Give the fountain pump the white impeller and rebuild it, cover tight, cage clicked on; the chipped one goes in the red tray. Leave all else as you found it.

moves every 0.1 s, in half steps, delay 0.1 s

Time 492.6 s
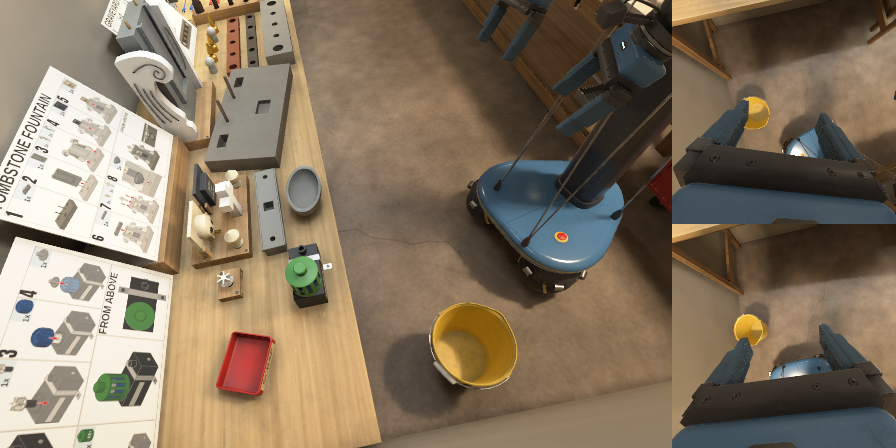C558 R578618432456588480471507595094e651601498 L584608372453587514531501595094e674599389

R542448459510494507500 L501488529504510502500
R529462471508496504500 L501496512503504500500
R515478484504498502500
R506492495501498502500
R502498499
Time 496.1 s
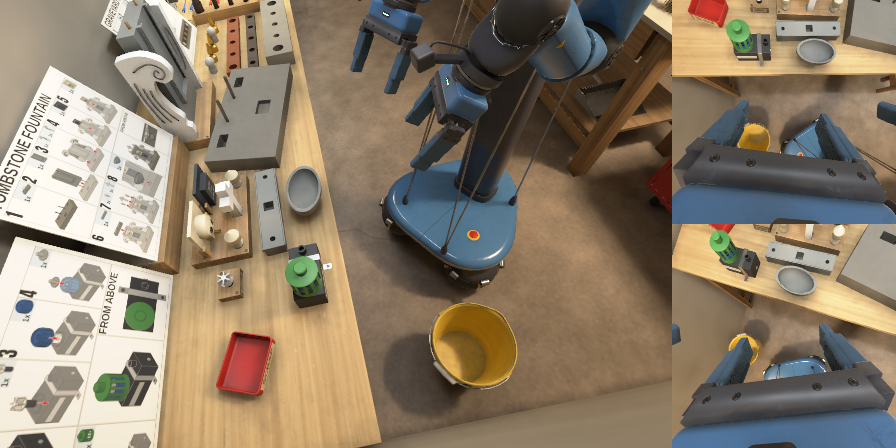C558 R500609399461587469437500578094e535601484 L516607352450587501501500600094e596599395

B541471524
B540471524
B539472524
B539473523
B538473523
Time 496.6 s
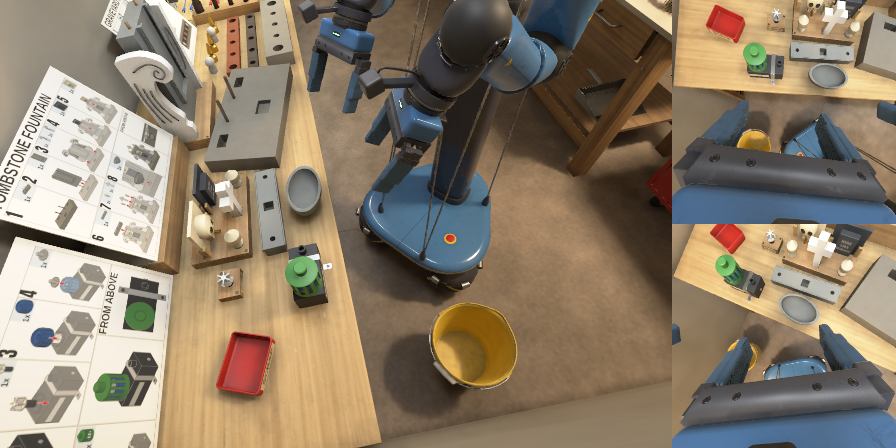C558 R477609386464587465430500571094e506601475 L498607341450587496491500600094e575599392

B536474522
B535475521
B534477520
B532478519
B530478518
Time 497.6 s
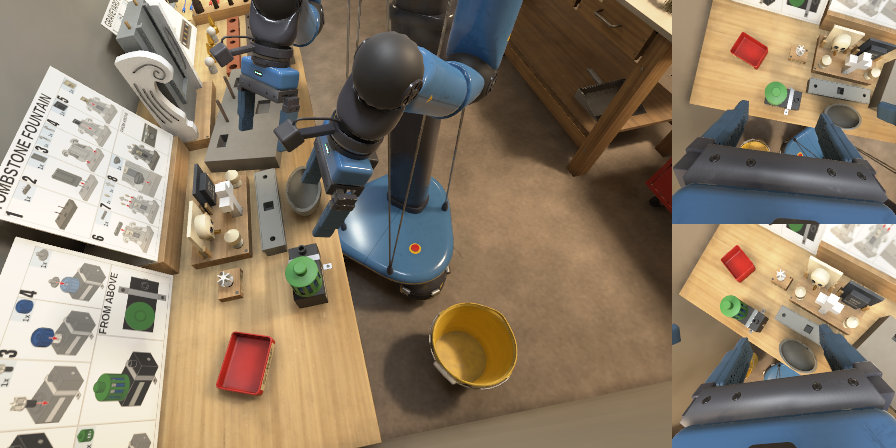C558 R450609366469587460421500561094e465601456 L476607324452587489478500598094e544599384

B517487511
B515489509
B512491507
B510493506
B507495505
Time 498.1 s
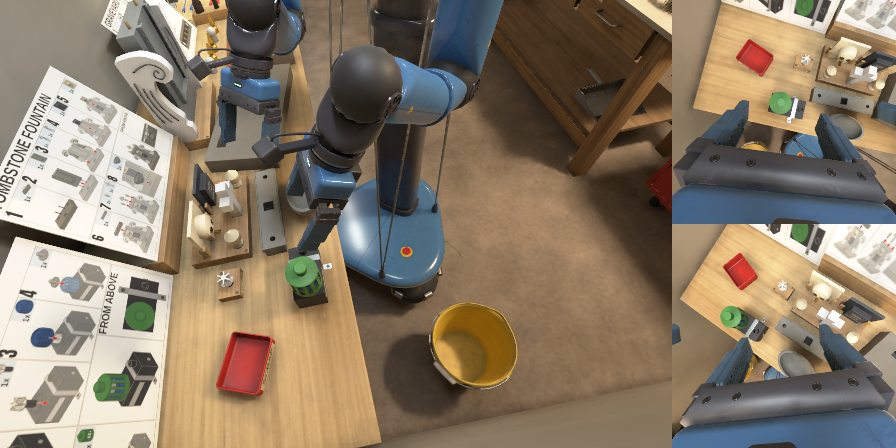C558 R443609360471587459419500558094e456601451 L471607319452587488475500597094e537599382

B505497503
hold
hold
hold
hold
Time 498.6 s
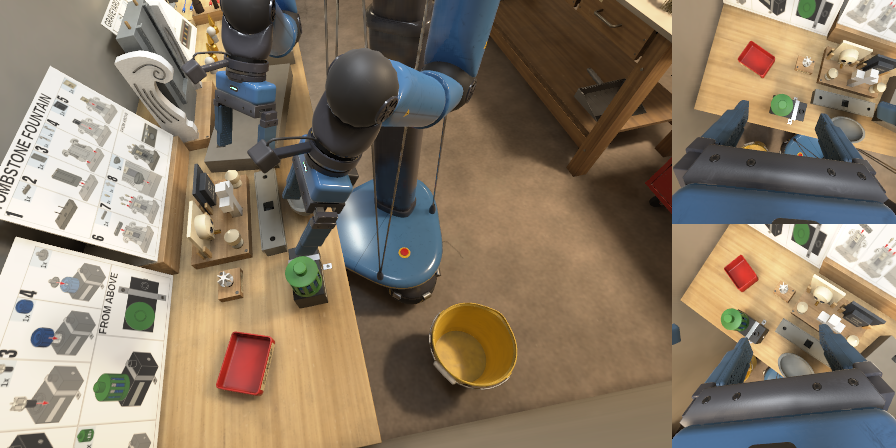C558 R443609359471587459419500558094e454601450 L471607318452587487474500597094e536599381

hold
hold
hold
R500506500e500506500 L500506500e500506500
R500518500e500518500 L500518500e500518500
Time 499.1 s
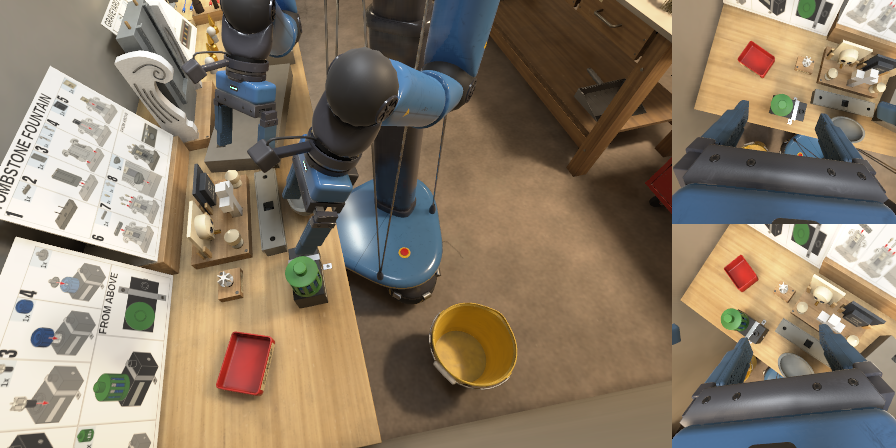C558 R443610359471587459419500558094e454601450 L471608318452587487474500597094e536600381

R501532502e500532500 L501532502e500532500
R500544500e500540503 L500544500e502540503
R500550500e499542506 L500550500e504542505
R500548500e499542506 L500548500e502542503
R500542500e500540500 L500542500e500542500
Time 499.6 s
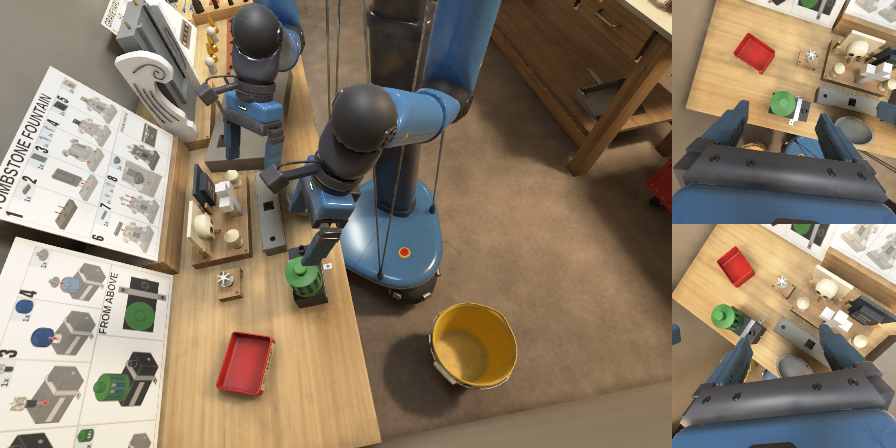C558 R443621359471587459419500558094e454612451 L471619318452587488475500597094e537610382

R500538500e500540497 L500536500e499540498
R500538500e500540500 L500538500e499540498
R500538500e500540500 L500540500e500540500
R500538500e500540500 L500540500e500540500
R500538500e500540500 L500538500e500540500
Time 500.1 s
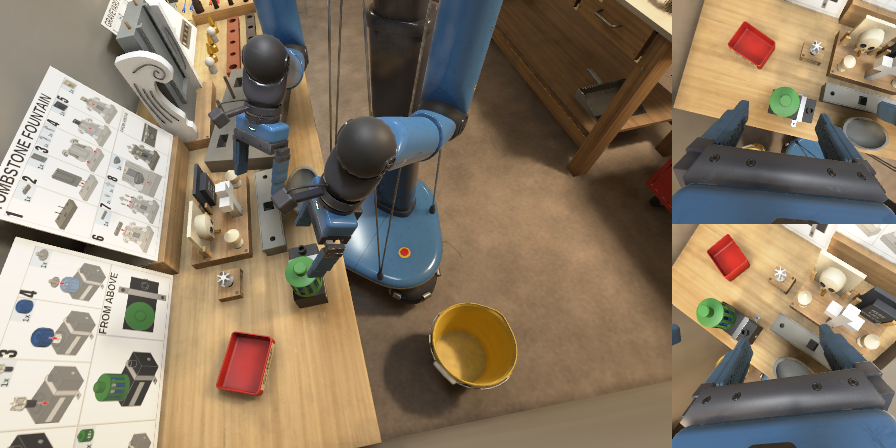C558 R443632359471587459419500558094e454623451 L471630318452587487475500597094e537621382

R501532502e500540497 L500530500e498540497
R501520502e501534492 L500518500e495532494
R500506500
hold
hold
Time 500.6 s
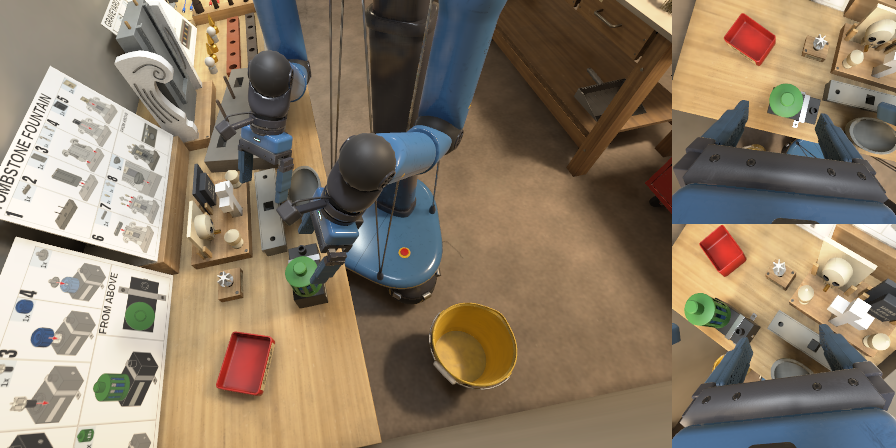C558 R443637359471587459419500558094e454629450 L471635318452587487474500597094e536628381

hold
hold
R500500500493522490500 L496514501500500500491
R500500500485544479500 L488532501500502497500
R500500500477564469500 L481548501
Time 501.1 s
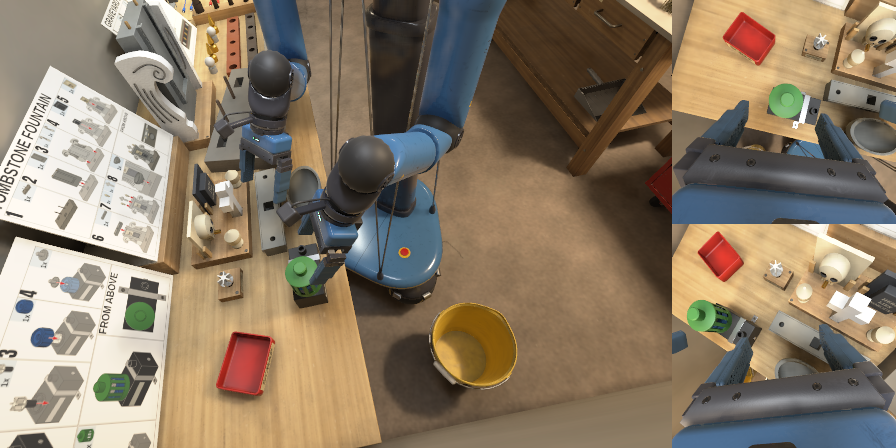C558 R443637359471587459430510571094e454629450 L470638318453587488475500597094e536628382

R500500500473580463500 L476556501500502497500
R500500500470586460500 L474554499
R500500500470586460500 L478548497500502500500
R500500500472588459500 L479544495
R500500500472588459500 L478542497
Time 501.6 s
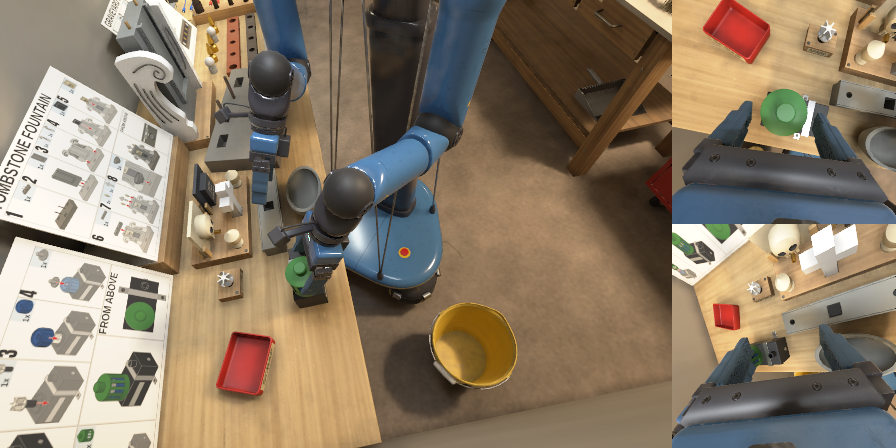C558 R443637359471587460510545589094e454629450 L463653318454588489477500597085e536628383

R500498500470586460500 L479538495
R500500500470586460500 L485530496498500501460
R501500502470588460500 L492516499498500501460
R501500502470586460500 L497504500500500500460
R500500500470586460500 L500500500500500500460
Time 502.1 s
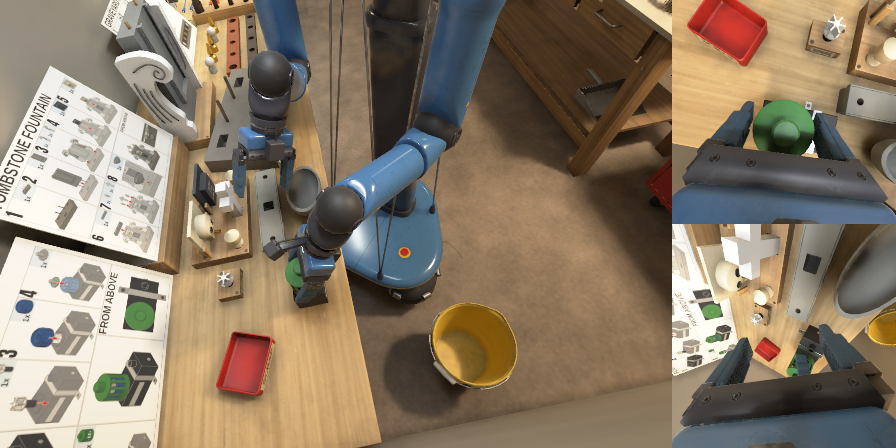C558 R443637359471587459584544533094e454629450 L460659317453588489477500597067e536628383

R500500500469588458500 L500500500500500500460
R500498500469588458500 L500500500500500500490
R500498500470586460500 L500500500500498500490
R500500500470586460500 L500500500500500500490
R500500500470586460500 L500500500500500500500
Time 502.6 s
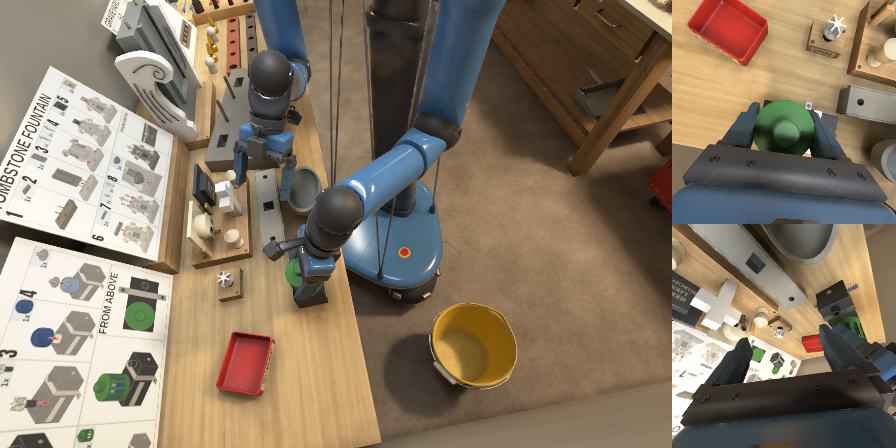C558 R443637359471586459586505449094e454629450 L460659317453588489477500597066e536628383

R500500500472586459500
R500500500469586458500
R500500500470588460500
R500500500470588460500
R500500500470586460500
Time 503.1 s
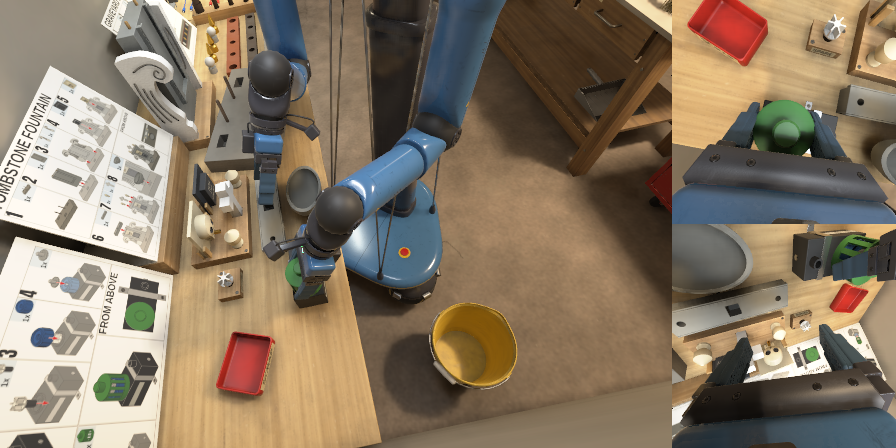C558 R443637359470586459514462409094e454629450 L460659317453588489477500597066e536628383

R501500502469586458500
R500498500469588458500
R500498500472584461500
R500500500476568468500
R500500500482550476500
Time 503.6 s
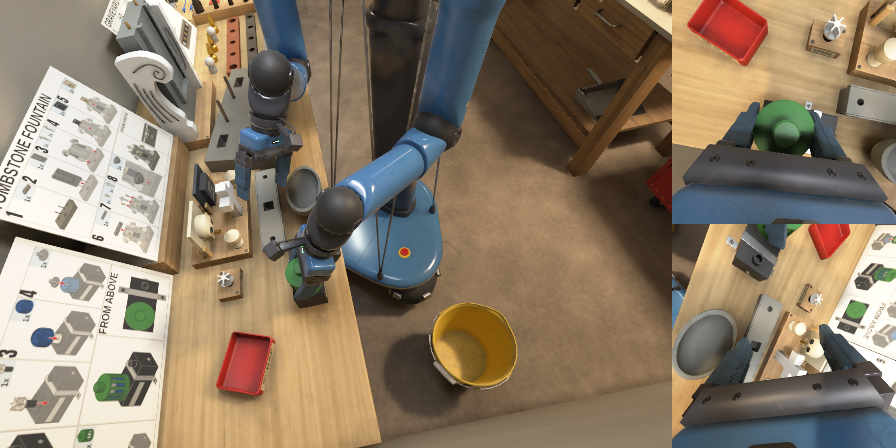C558 R443637359471586459435451442094e454629450 L460659317453588489477500597066e536628383

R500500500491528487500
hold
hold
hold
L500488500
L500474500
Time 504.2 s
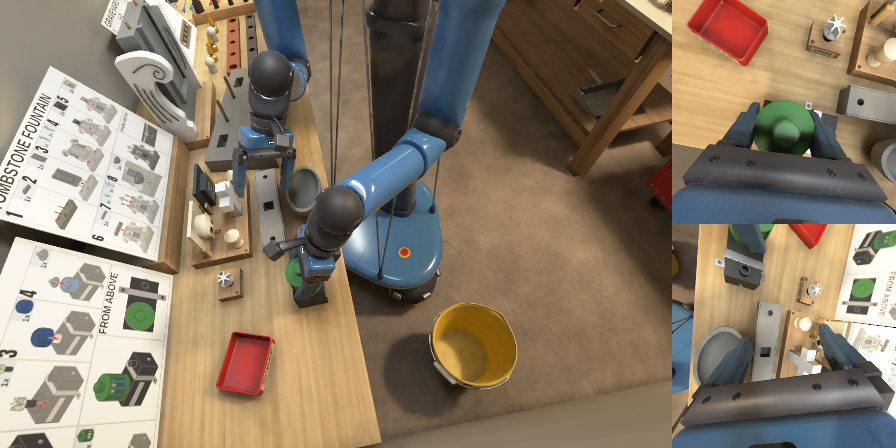C558 R443637359471586459426453453094e454629450 L460659317453588489477500597066e535628383

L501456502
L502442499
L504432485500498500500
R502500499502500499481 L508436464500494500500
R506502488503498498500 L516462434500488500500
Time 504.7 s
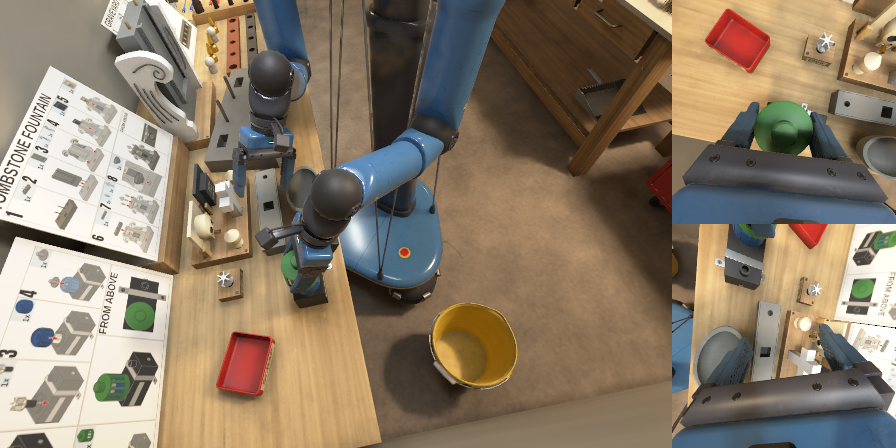C558 R443637359471587459426453453094e454629450 L461643313453588488475500597063e532626377

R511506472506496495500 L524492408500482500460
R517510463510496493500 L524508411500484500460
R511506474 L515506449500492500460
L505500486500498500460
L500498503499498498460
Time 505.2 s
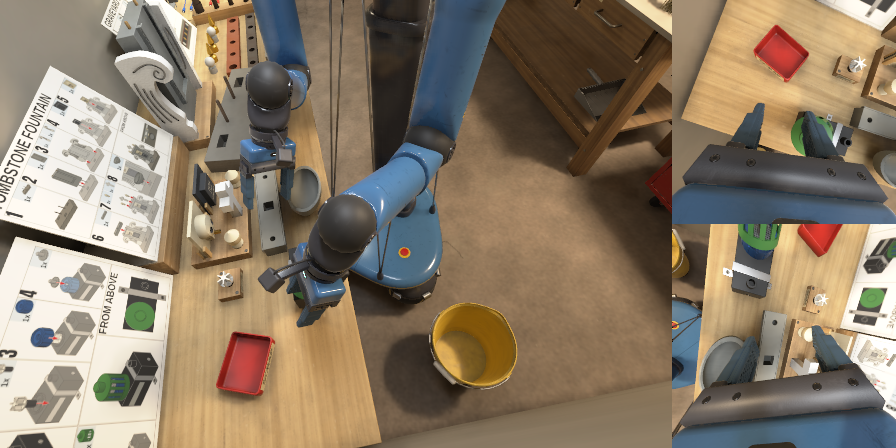C558 R446639353475590463425458448075e455629442 L465643296455588484465499594039e529624369

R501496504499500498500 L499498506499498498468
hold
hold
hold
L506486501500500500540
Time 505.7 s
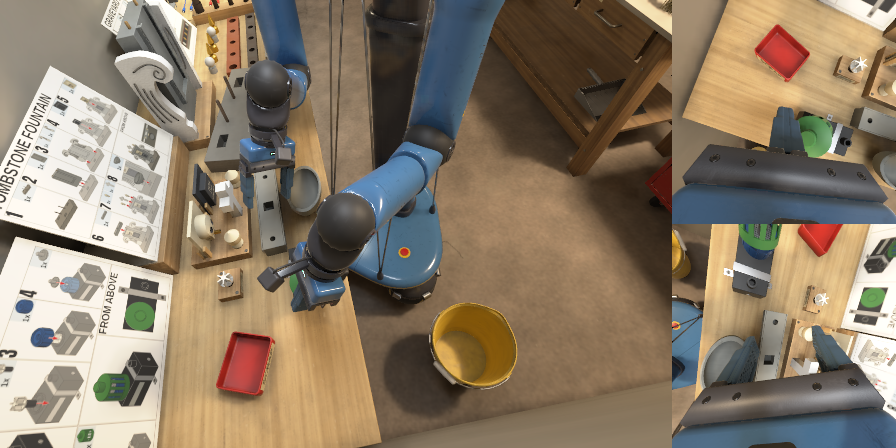C558 R446638353476590463425458449075e455629442 L465643297455588483464500593000e529624369

L512472506501500502540
L516472515508502504540
L518480521517502510540
L518494524524502512540
L515508527528504514540
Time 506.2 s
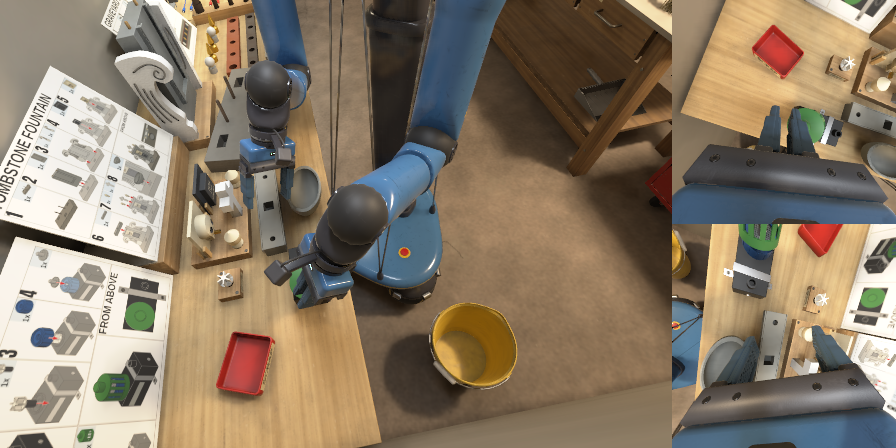C558 R446638353476590463425458449075e455629442 L469637301450586493466487593037e531624368

L510514527529506516540
L510514527529504516540
L511512524528504514529
L511510522525504514500
L507508517518502511500
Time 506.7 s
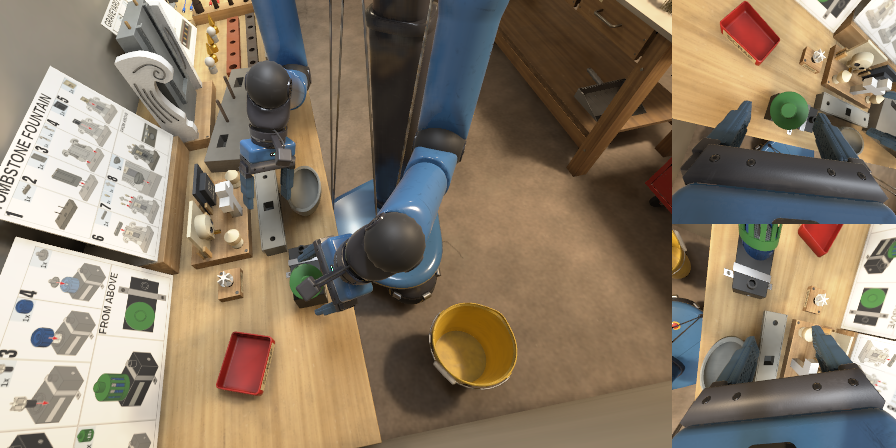C558 R446638353476590463425458449075e455629442 L472641307439578515473461588094e535624368

L504506512512502506500
hold
L501500502501500502500
hold
hold
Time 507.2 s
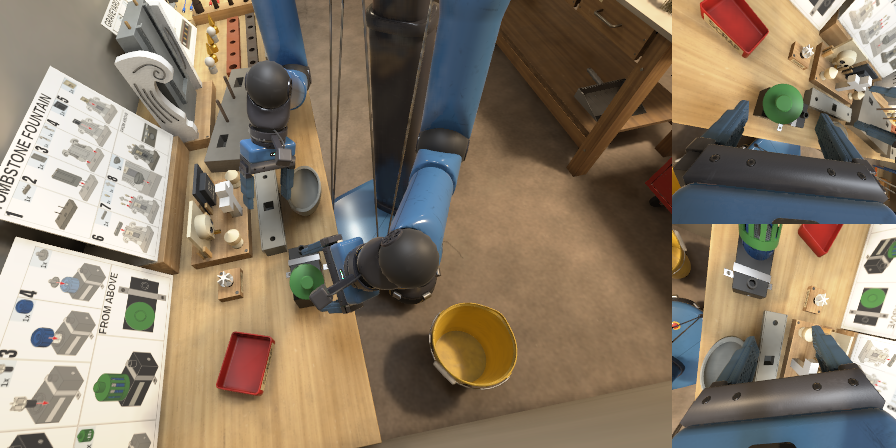C558 R446638353476590463425458449075e455629442 L473642310436573522475453585094e536625368

hold
L490510503
L480522507503500500500
L476530511
L473532510501500502500
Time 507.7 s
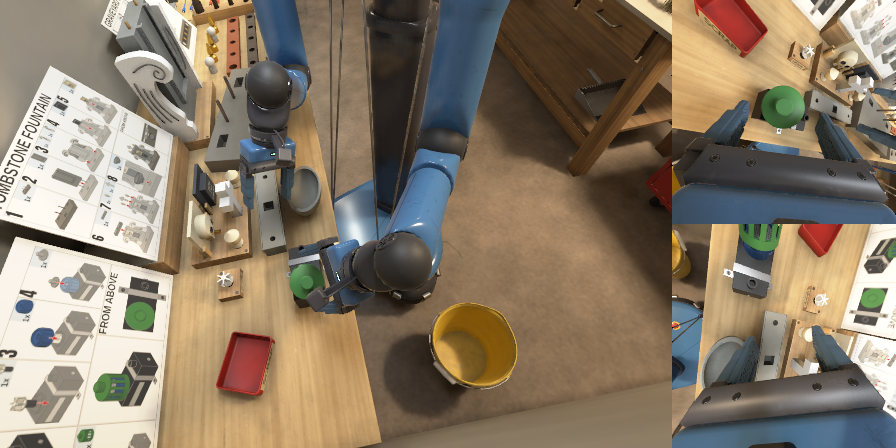C558 R446638353476590463425458449075e455629442 L469646311435573523476452584094e535625369

L472534509502500503500
L472532509
L474528509501500502500
L479524508
L488514504501500502500
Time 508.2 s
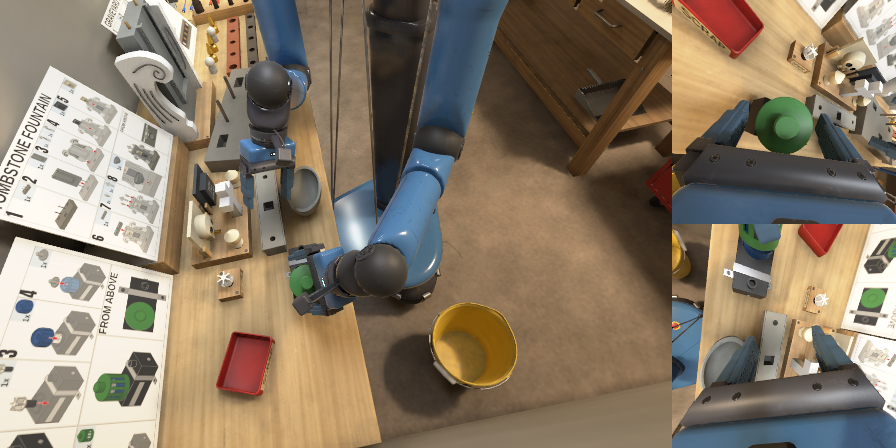C558 R446638353476590463425458449075e455629442 L462655313434571524477450584094e534625371

hold
hold
L500498500500500500460
L501500502500500500460
L500500500500500500460
hold
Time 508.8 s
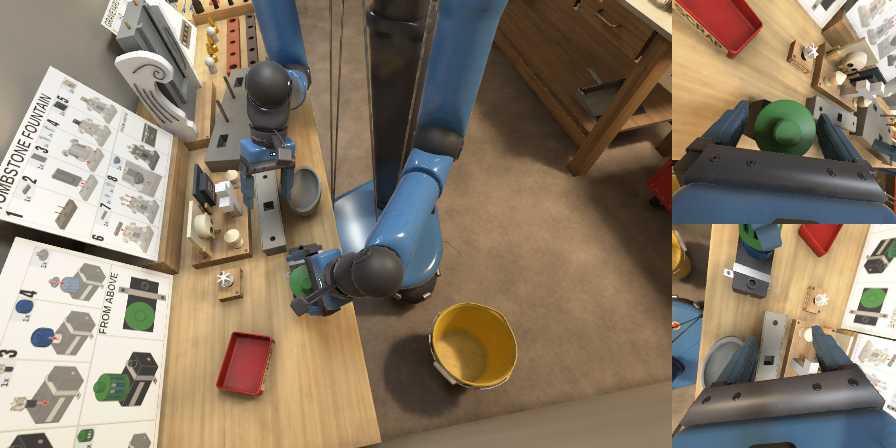C558 R446638353476590463425458449075e455629442 L461655313434571524477450583086e534625371

L500498500500500500460
L501500502500500500460
L500500500500500500490
L500500500500500500490
L500500500500500500490
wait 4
L504488495
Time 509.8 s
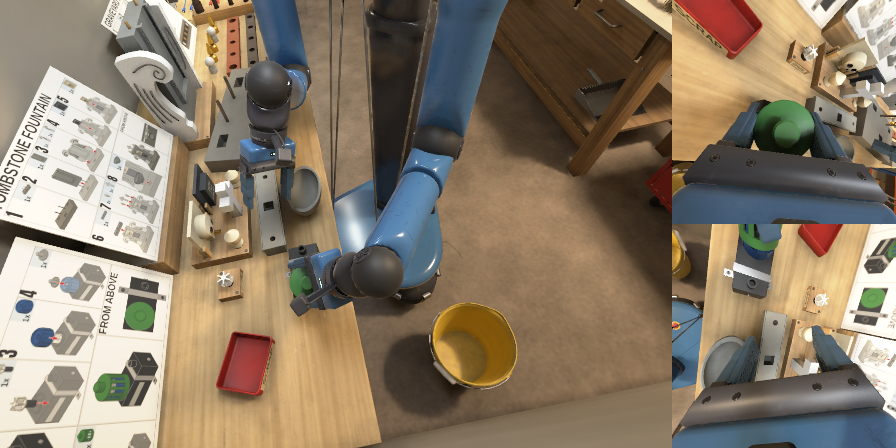C558 R446638353476590463425458449075e455629442 L461655313434571524477450583066e534625370

L508476487
L511458477
L515450469499498498500
L517458453491494492500
R502500499 L517476435482492486500
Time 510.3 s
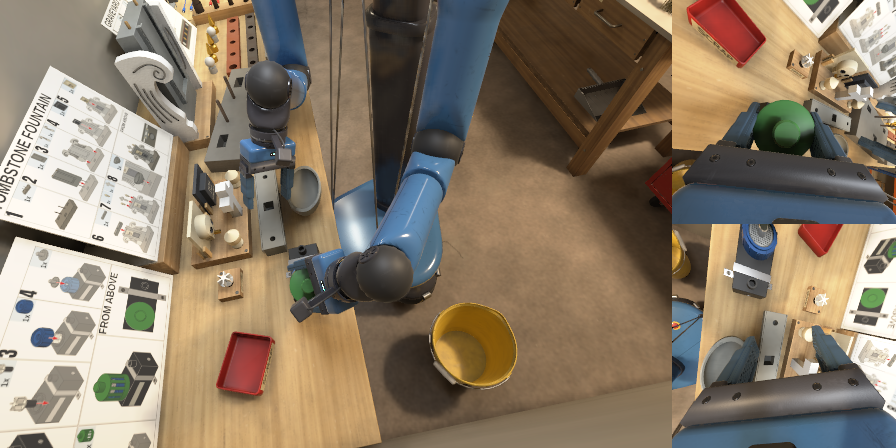C558 R446638353476590463425458449075e455629442 L465645305435573521474453584066e533623364

R506502488503498498500 L514490428477490485500
R513506471508496494500 L513500426473488483500
R523512451513494491500 L514504428473488483500
R531514435515492487500 L514506428473486483500
R537516423520492483500 L515510427474486482500
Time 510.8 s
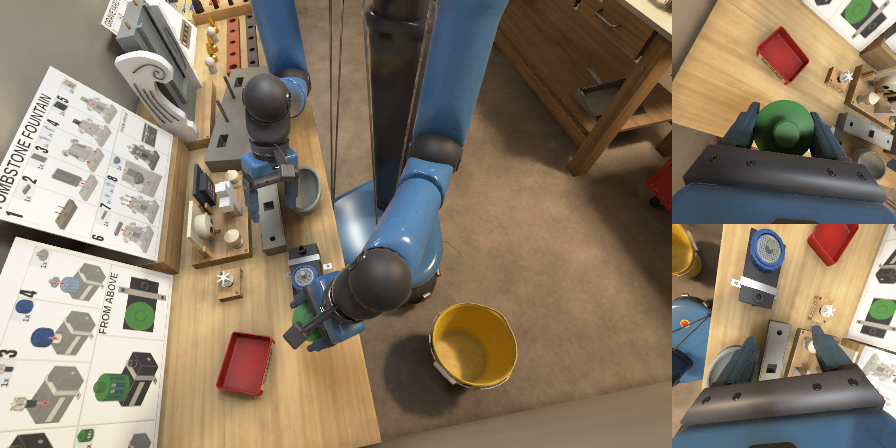C558 R452641341485595472425471441075e456626429 L469645283448585493457482589066e530620358

R540518416521490482500 L514518428474488482500
R541520418521490482500 L512546442477490485500
R537524426521492485500 L508574460483492490500
R528532440520494490500 L505588479491494494500
R521538457520496493500 L502586496496498498500
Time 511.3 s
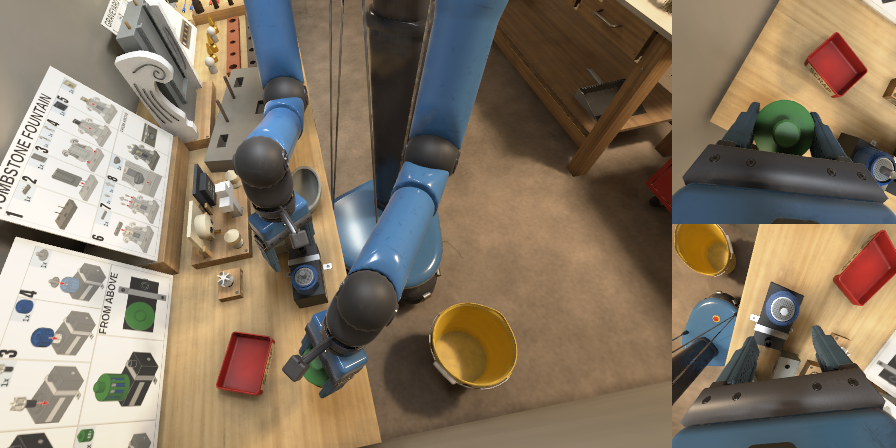C558 R461648322499600491427493432075e457615403 L471659271459588477450500587066e528619357

R516536471515498497500 L500572503
R510528483512498499500 L500554503
R505516494 L501536504
L502524503
L501512502
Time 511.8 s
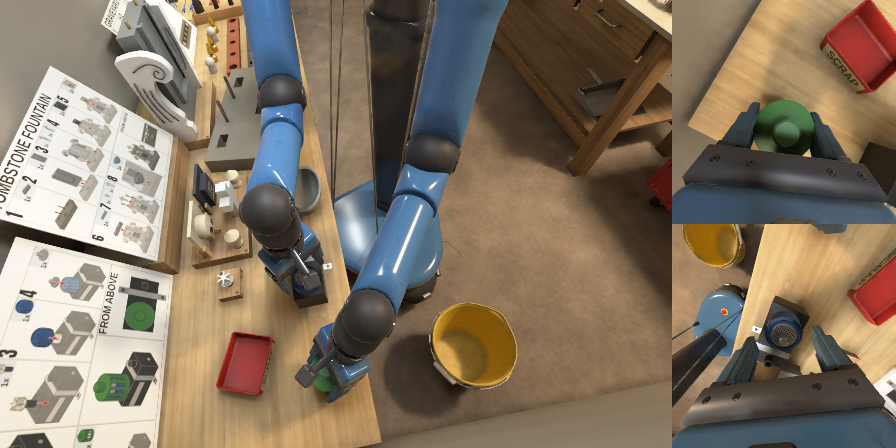C558 R463654317500600500428500431075e458609396 L472673272459588476450500587066e529620358

hold
hold
hold
R499510498 L500502500500500500528
R500520500
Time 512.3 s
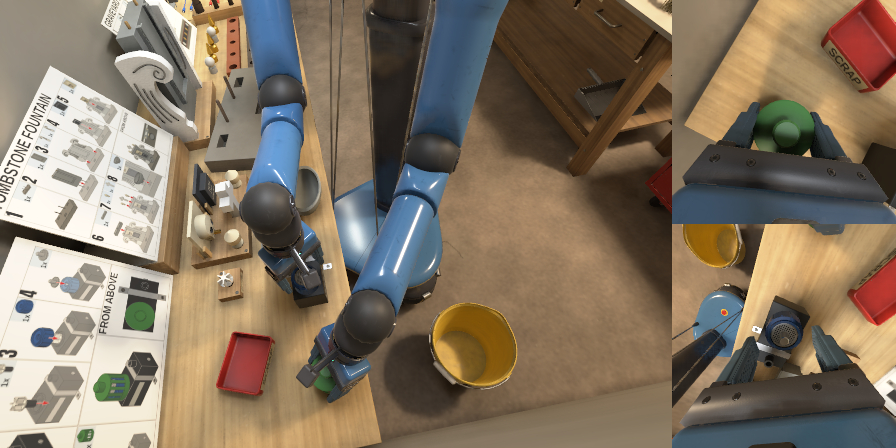C558 R463655317500600500428500431075e458610396 L472674272458588476450500587066e529620359

R500528500
R500532500501502502500
R500528500
R501522502500500500460 L500496500
R501512502500500500460 L505486504
